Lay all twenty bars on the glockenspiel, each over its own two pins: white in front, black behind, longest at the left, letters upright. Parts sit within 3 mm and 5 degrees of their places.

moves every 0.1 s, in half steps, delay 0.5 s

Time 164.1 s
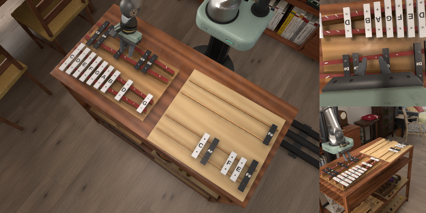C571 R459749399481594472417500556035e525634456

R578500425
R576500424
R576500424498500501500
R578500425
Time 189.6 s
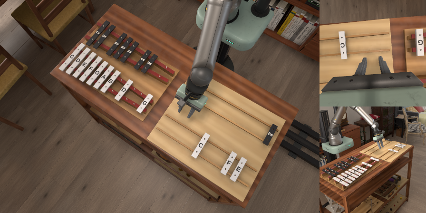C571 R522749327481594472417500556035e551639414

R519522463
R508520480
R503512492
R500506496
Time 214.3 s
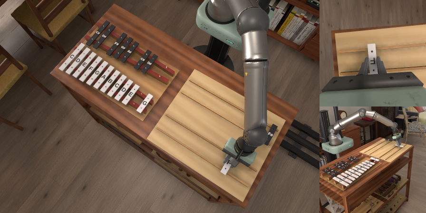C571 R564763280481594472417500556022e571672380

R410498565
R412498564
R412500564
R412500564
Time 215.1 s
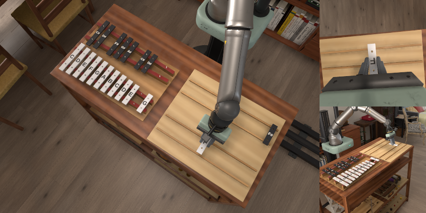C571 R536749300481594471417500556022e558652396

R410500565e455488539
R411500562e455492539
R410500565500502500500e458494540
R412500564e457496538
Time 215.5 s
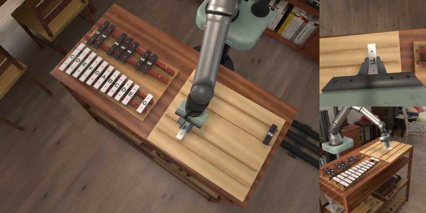C571 R517749314481594471417500556022e548646405

R412502564e455498539
R416504560
R429510551
R446514539
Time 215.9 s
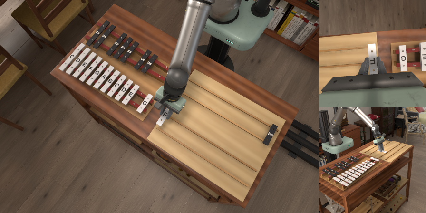C571 R497749329481594471417500556022e538643414

R467516524
R483514511
R495512503501500502500
R498508501
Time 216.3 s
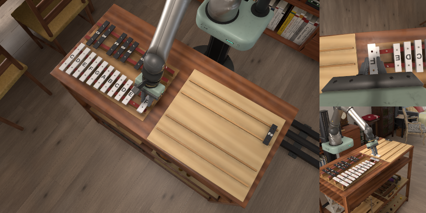C571 R478749343481594472417500556022e528643423

R500506500
hold
hold
hold
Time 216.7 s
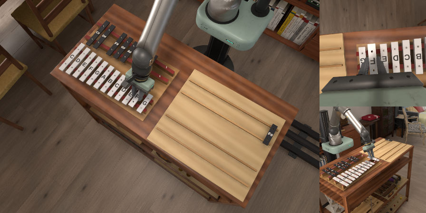C571 R470753348481594472417500556022e523645425

R503502501
R503506501499500498500
R501508502
R500508500
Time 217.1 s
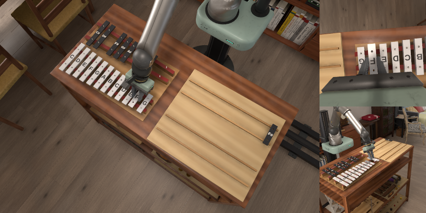C571 R470754349480594472417499556022e523645424

R500508500
R500510500
R501510502
R500510500
R500510500
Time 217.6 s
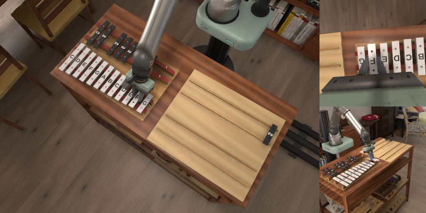C571 R470755349481594472417500556022e522645425

R500510500
R500508500
hold
R500502500
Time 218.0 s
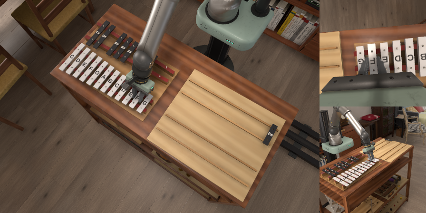C571 R470757349481594472417500556022e522646424

hold
hold
R500502500500500500510
R500502500500500500507
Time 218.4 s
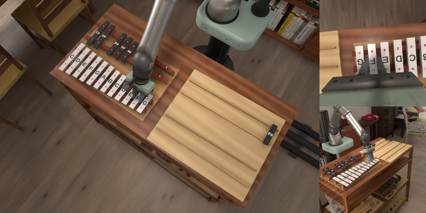C571 R470759349481594472417500556022e521647423

hold
hold
R502494499
R500486500
R506474499
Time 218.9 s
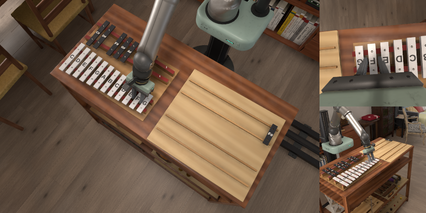C571 R470760349481594472417500556032e521647423

R514462497
R538460491500500500506
R564468484
R585480478
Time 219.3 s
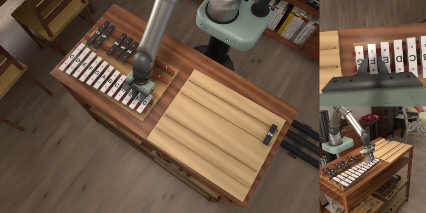C571 R470759349481594472417500556029e521647423

R598492476
R602498476
R602500476
R602500476
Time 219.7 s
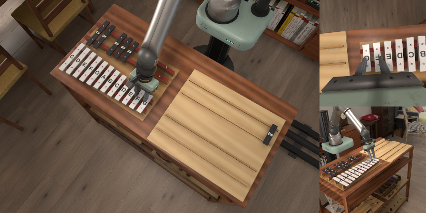C571 R476751348481594472417500556035e526643425

R602500476
R602500476
R602500476
R602500476
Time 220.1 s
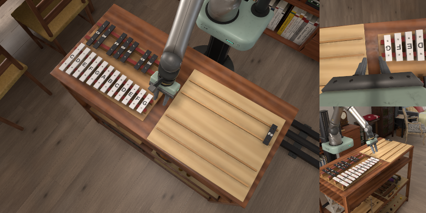C571 R497749342481594471417500556035e538638422

R602500476
R604500475
R604500475
R602500476e540506486
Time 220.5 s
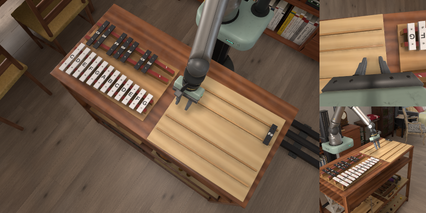C571 R520749337481594471417500556035e551636419

R602500476
R602500474500498500500
R602502476
R602500476
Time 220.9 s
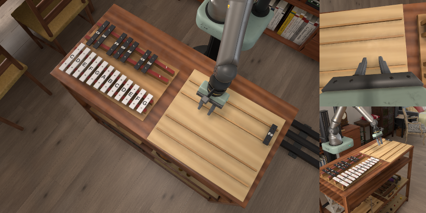C571 R543749331481594472417500556035e562635416

R604500475
R604502475
R602502476
R602502476
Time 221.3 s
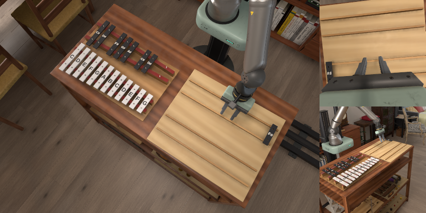C571 R566749326481594472417500556035e572637413

R600504475
R585512476
R565520477
R540522481
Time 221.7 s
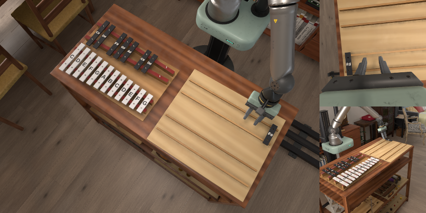C571 R588750320481594472417500556035e582640409

R519520488
R503514494
R501508497
hold
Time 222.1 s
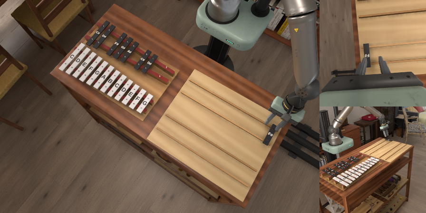C571 R608751315481594472417500556035e592647404

hold
hold
R496508497
R495518494
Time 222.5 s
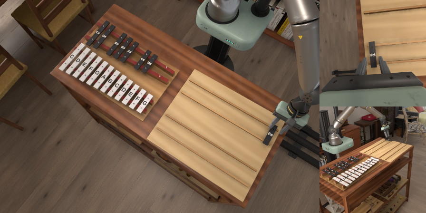C571 R612755313481594472417500556035e596651400

R493530490
R492538489
R492536489
R493530490
R495518494
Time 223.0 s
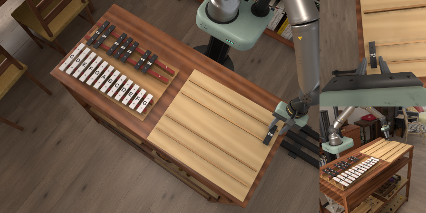C571 R612757312481594471417500556035e596651400

R498510496
hold
hold
R500500500500500500478
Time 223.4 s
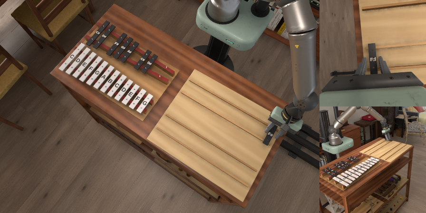C571 R610764310481594472417500556035e597656396

hold
hold
hold
hold
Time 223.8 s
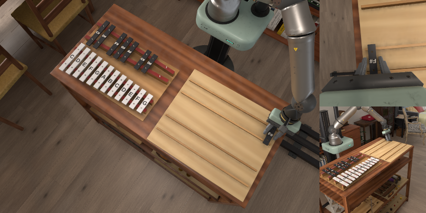C571 R610766309481594471417500556035e597657395

hold
R500490500
R498478501
R495458503
R488442506
R468436521
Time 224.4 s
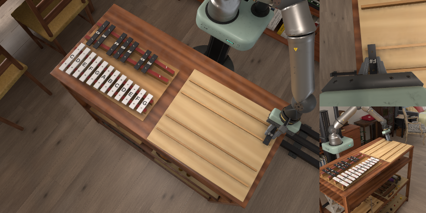C571 R610766309481594471417500556022e597657395

R444442536
R424462549
R415484553
R412496555
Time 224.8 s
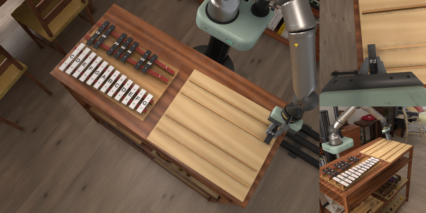C571 R609760310481594471417500556022e596655396

R410498556
R411500558
R411500558
R411500558
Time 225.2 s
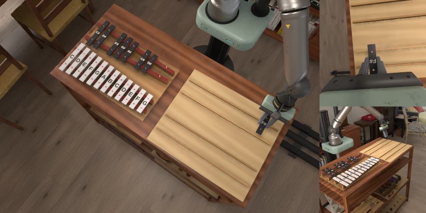C571 R596749318481594471417500556022e588644406

R410500556
R410500556
R410498556
R412498555
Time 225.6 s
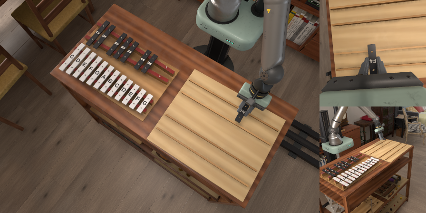C571 R576749331481594471417500556022e580636415

R411500558
R411500558501502502500
R410500556
R410500556
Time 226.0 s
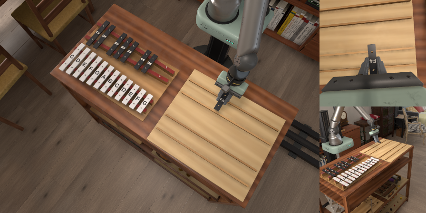C571 R556749344481594471417500556022e572631424

R410498556
R411500558
R412500555
R412502555
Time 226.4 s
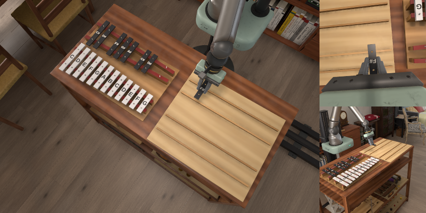C571 R536749356480594472417500556022e564628432

R418506554
R433510544
R450514530
R473516517
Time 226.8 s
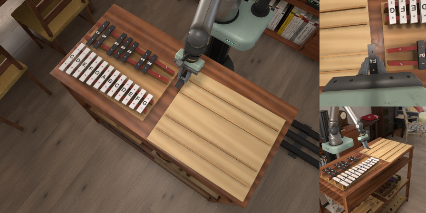C571 R516749369480594472417500556022e557627438

R486516507
R497512504
R498508501
R500504500
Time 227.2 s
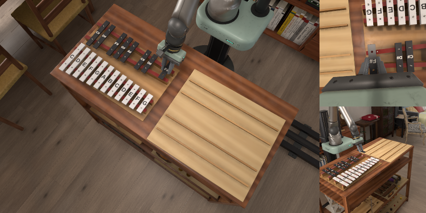C571 R500751379480594472417500556022e549627443

hold
hold
hold
R503504501
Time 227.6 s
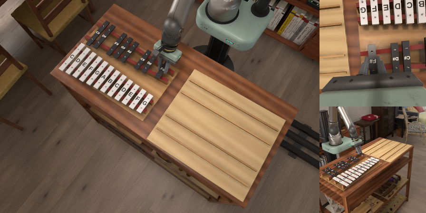C571 R497754381480594472417500556022e545628442

R503508501499500498500
R503510501
R500508500
R500508500
R500510500
